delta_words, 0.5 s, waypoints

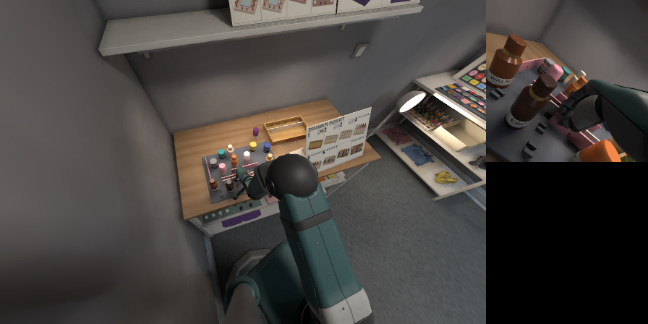R -18 799 402, -12 97 22, -30 -24 92, 2, tips 15 38 124, 24 56 125, 6 55 125. Base. Head 53 58. Camera 851, 0 84 54, 100 0 0

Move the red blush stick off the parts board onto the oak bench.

R left 9 near 3 tipleft 1 open 1t500501500i500500500m500500500 E500500
